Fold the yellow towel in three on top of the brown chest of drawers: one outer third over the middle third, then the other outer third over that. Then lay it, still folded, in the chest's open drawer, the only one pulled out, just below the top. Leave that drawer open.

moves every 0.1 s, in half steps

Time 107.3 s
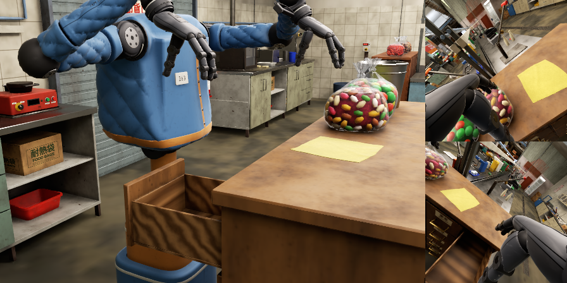C515 R487524492500600500588500452096t517487622i529606624m506607625r482607621e398516504 L576525566500600500412500548096t517513622i529394623m506393625r482393621e560505652

R497498503 L499498504
hold
Re504508499
R499496504e509514497
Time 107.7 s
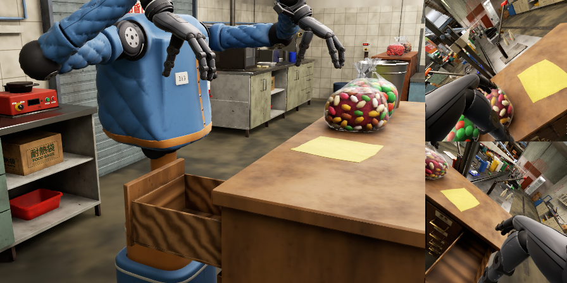C515 R486524492500600500588500452096t517487622i529606624m506607625r482607621e399517504 L576525566500600500412500547096t517513622i529394623m506393625r482393621e560505652

Rt500501500i500499500m500499500r500499500e516516496
R514502508t500506502i499494501m500493500r501493500e515500495 L499492515
R532512512500502500500t500511502i499489501m500488500r501488500e514482493 L499488532e514484527
R548520514500504500500t500514501i499486501m500488500r501489500e540506487 L502486546e520474544
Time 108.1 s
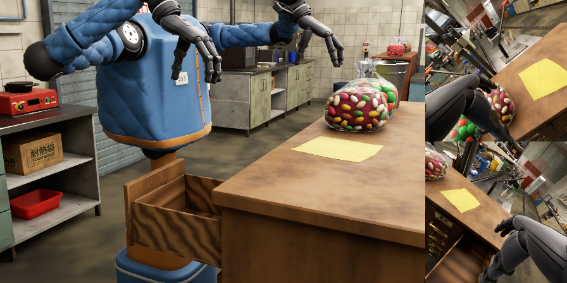C515 R491526493500600500587501451085t517495624i528597625m506598625r483597621e402517502 L576524570500600500412500547096t517513622i529394623m506393625r482393621e562504655

R560522519500504500500t500512500i499488500m500488500r501489500e573540484 L502482552e520470548
R568524522500504500500t500509499i499489500m500488500r501488500e586546486 L502482552e517478547
R578530522498504501500i500496500m500490500r501490500e592540490 L502480559
R595536527497506499500t500506500i500495500m500495500r500495500 L500478570
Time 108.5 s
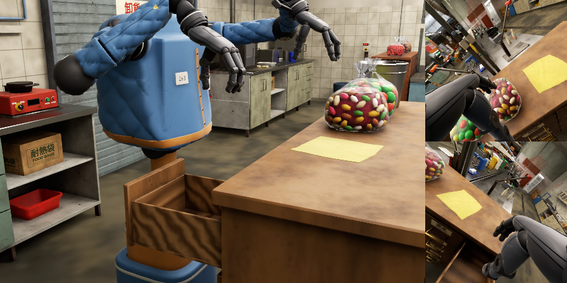C515 R508533498499600500586501449062t517507623i527585625m506584625r484584621e419525500 L576520582500600500412500547096t517513622i529394623m506393625r482393621e566499666

R607540531499506498500t500506500i500498500m500499500r500498500 L502476576
R610542532499506498500t501518499i499490499m500497499r500499500 L503476578
R607544531500506500500t500503500i500498500m500498500 L501478568
R607544531500508500500t500497500i500501500m500499500 L500482553e505490543
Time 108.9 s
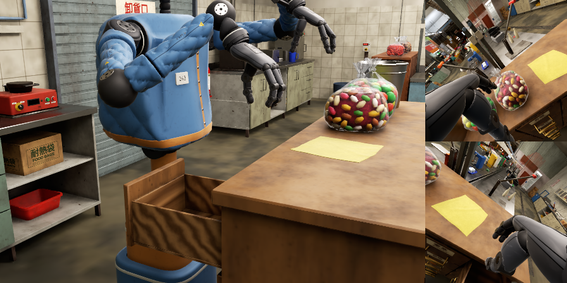C515 R532542504499600501583501444047t517517623i527579625m506582624r484583621e443533503 L577516597500600500412500548096t517513622i529394623m506393625r482393621e568499679

R609544530499508498500 L500486534e501484532
R608544529499506498500 Le501490515
R608544529499506498500
R608544529499506498500
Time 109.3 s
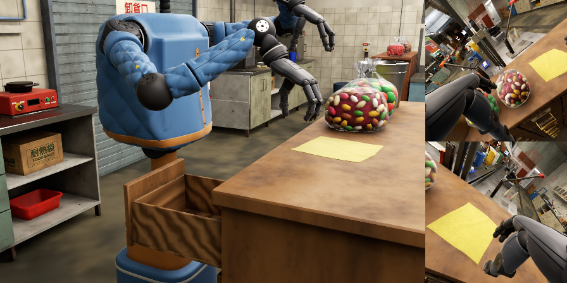C515 R556552511499600500580501440054t517511623i527582625m506582624r484583621e464537511 L577515600500600500412500547096t517513622i529394623m506393625r482393621e568497683

R603548526499506498500
R594554525499506498500
R576552521 L497498503
R552544513
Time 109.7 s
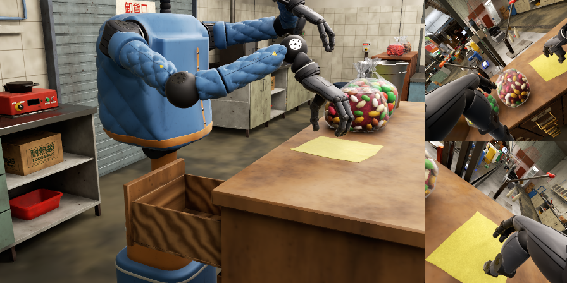C515 R575563516499600500578501438054t517511623i527582625m506582624r484583621e480537523 L577515600500600500412500548096t517513622i529394623m506393625r482393621e568497683

R527528505
R507512502
hold
hold
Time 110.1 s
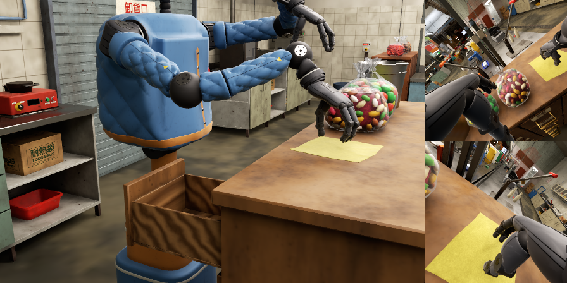C515 R578566517500600500578500438054t517511623i527582625m506582624r484583621e482538525 L577515600500600500412500548096t517513622i529394623m506393625r482393621e568497683

hold
R498498501
hold
L496494501
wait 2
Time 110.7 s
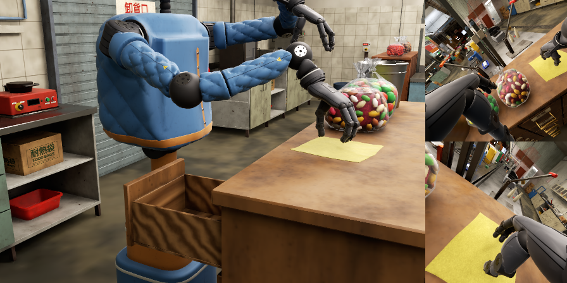C515 R578566517500600500578500438054t517511623i527582625m506582624r484583621e482538525 L577514600500600500412500547096t517513622i529394623m506393625r482393621e568497683

hold
R498500501
R498504501
R498506501
R496506501
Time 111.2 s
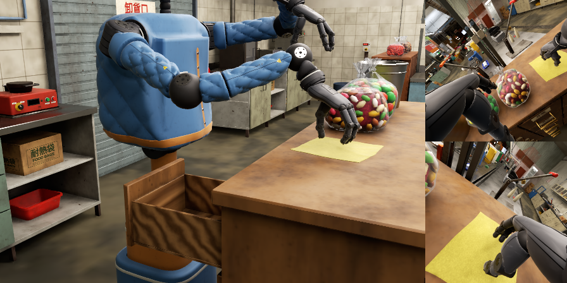C515 R578567517500600500578500438054t517511623i527582625m506582624r484583621e482539526 L577514600500600500412500548096t517513622i529394623m506393625r482393621e568497683

R496508501
R498508501
R498508501
R497508503
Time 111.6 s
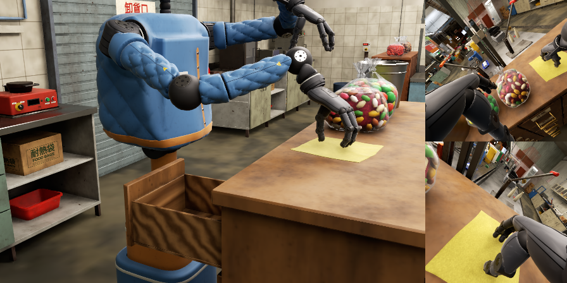C515 R578569516500600500578500438054t517511623i527582625m506582624r484583621e482540526 L577514600500600500412500548096t517513622i529394623m506393625r482393621e568497683

R497508503
R498506501
R498506501
R498506501
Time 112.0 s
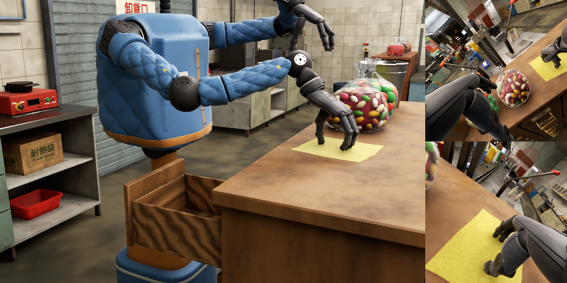C515 R578571517500600500578500438054t517511623i527582625m506582624r484583621e481540526 L577514600500600500412500548096t517513622i529394623m506393625r482393621e568497683

R496510501
R496514501
R498498501500500500500m500501500
hold
